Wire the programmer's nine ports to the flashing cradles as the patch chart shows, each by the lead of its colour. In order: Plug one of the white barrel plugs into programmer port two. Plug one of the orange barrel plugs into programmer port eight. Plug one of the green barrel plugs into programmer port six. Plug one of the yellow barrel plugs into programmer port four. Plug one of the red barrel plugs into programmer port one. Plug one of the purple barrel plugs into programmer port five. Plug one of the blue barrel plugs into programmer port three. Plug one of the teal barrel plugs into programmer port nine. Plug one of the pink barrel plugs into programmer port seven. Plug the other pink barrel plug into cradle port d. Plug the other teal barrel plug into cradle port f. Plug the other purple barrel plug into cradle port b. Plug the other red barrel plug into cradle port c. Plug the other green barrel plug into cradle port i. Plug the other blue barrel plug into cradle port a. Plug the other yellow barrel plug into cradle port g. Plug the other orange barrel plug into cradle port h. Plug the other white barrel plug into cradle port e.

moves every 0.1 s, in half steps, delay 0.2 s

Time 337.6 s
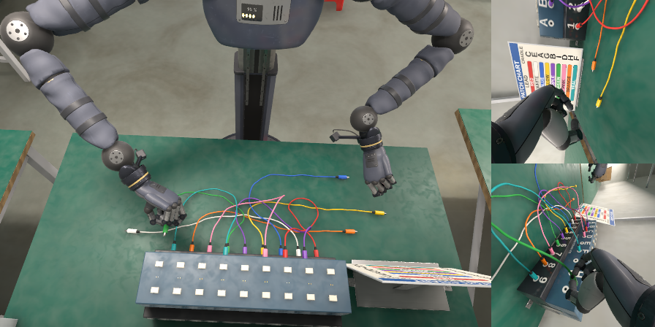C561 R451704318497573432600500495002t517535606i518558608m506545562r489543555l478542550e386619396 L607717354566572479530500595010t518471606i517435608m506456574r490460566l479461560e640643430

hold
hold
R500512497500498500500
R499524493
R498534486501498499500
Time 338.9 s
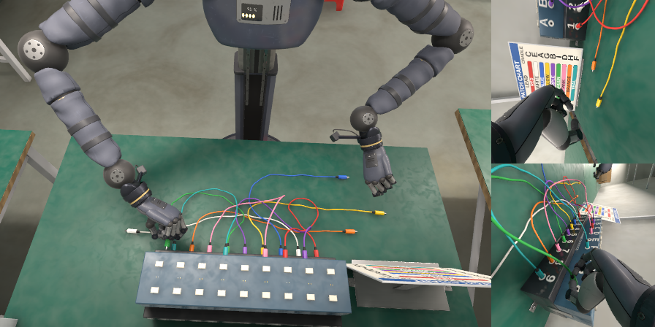C561 R451713311499573432600499497002t517535606i518558608m506545563r489543555l478542550e391627393 L607717354566572479530500595010t518471606i517435608m506456574r490460566l479461560e640643430

R499498490
R499500490
R499500493
R498498491
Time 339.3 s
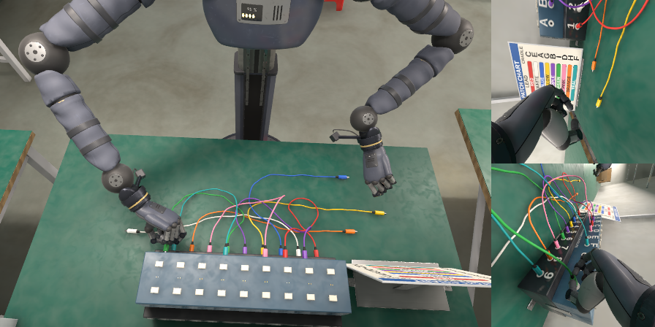C561 R451713308499573432600499497002t517535606i518558608m506545563r489543555l478542550e392627391 L607717354566572479530500595010t518471606i517435608m506456574r490460566l479461560e640643430

R499498490t501513494i503488492
R498498489t501515492i503486491
Rt501517491i501485490
R503498494t502519489i498485489
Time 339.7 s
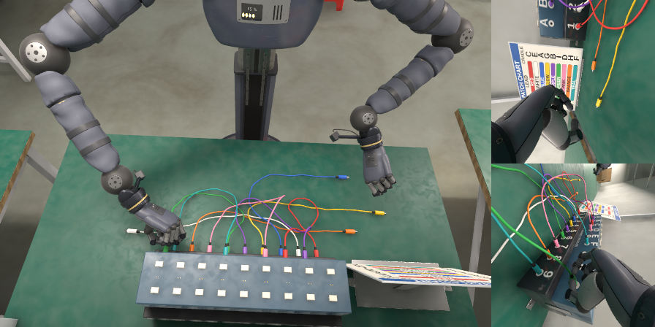C561 R450713307498573432600499497001t518535606i524557607m506545563r489543555l478542550e392627390 L607717354566572479530500595010t518471606i517435608m506456574r490460566l479461560e640643430

R500496492t503521487i503481486
Rt503522486i505480485
hold
hold
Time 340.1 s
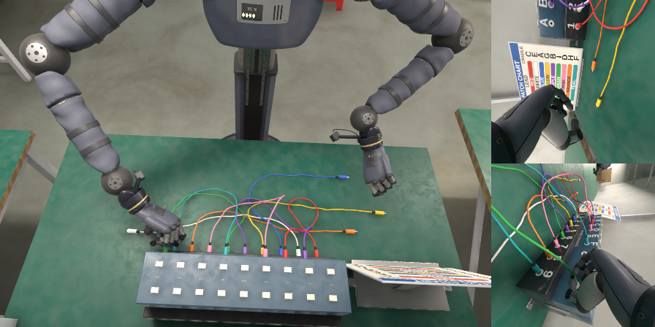C561 R451713307499573432600499497002t518535606i519558607m506545563r489543555l478542550e393627390 L607717354566572479530500595010t518471606i517435608m506456574r490460566l479461560e640643430

R499498490
R498498489
R496496487
R496496484
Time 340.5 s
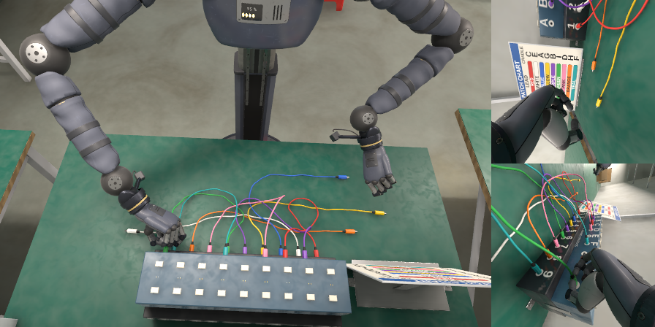C561 R451713307499573432600499498002t518535606i518558607m506545563r489543555l478542550e393627389 L607717354566572479530500595010t518471606i517435608m506456574r490460566l479461560e640643430

hold
R497498481
R495498480
R494496479
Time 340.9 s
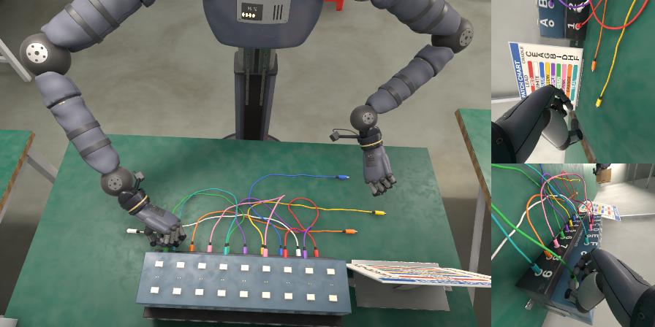C561 R451713306499573432600499498002t519535606i518558607m506545563r489543555l478542550e393627389 L607717354566572479530500595010t518471606i517435608m506456574r490460566l479461560e640643430

R492498480t500523485i504481487
R491498478
R492500480
hold
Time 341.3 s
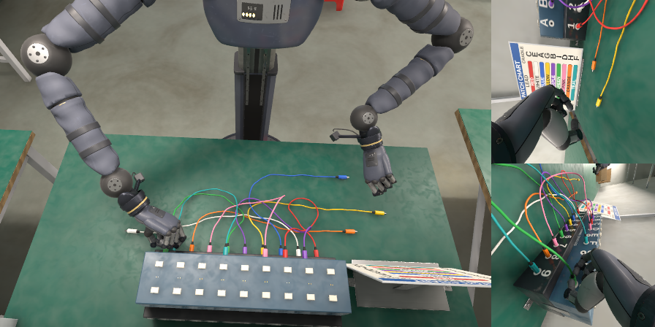C561 R451713305499573432600499498002t520535607i519558606m506545563r489543555l478542550e394627388 L607717354566572479530500595010t518471606i517435608m506456574r490460566l479461560e640643430

R494496481
hold
R495498488
R497498494
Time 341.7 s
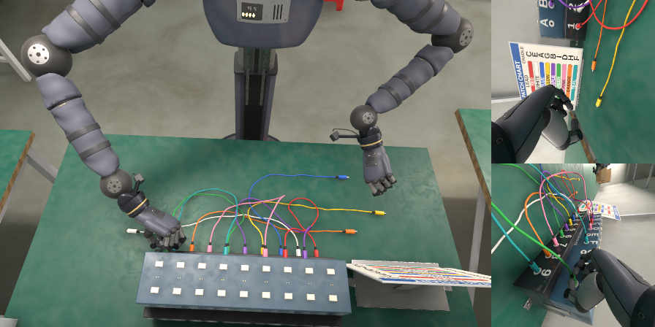C561 R451713305499573432600499498002t520535607i519558606m506545563r489543555l478542550e394627388 L607716354566572479530500595010t518471606i517435608m506456574r490460566l479461560e640643430

R496498496
hold
hold
R499500499t499518489i503485492
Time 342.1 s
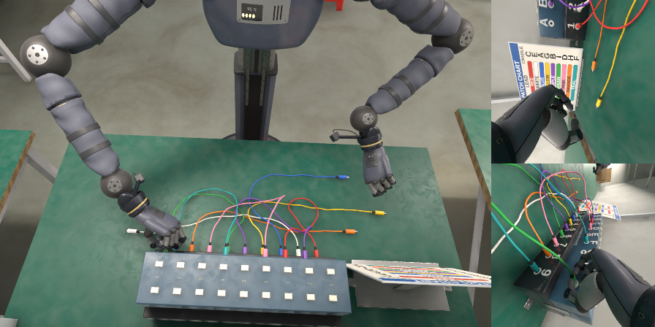C561 R451713305499573432600499498002t520535607i519558606m506545563r489543555l478542550e393627388 L607717354566572479530500595010t518471606i517435608m506456574r490460566l479461560e640643430

R500500500t499506497i501494498
R501500501t500499500i501500500
Rt501498500i501502500
R501502501t501496501i500504499
R501500501t500496500i499504499
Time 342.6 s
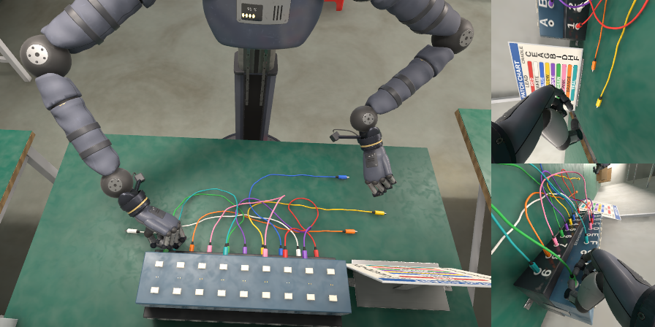C561 R451713305499573432600499497002t520534607i519558607m506545563r489543555l478542550e393627389 L607717354566572479530500595010t518471606i517435608m506456574r490460566l479461560e640643430

R500494506i499503500
R500484511t499498499i499502501m500499504r500498504l501498503
R499474520t498500499i499502501m500498507l500499503
R496468531m500498507r500498507l500499504
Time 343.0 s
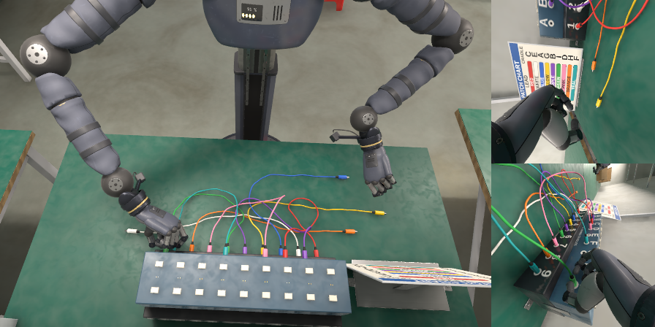C561 R451712306499573432600499497009t520530607i519562606m506545563r489543555l478542550e393627389 L607717354566572479530500595010t518471606i517435608m506456574r490460566l479461560e640643430

R490466545500508500500m500499507r500500504l500499503
R485470557500518500500t499500500m500500505r500500502l501498504
R476480563500528500500m500500502r500500502l501498503
R467492565500534500500m500501502l501499504e470502565
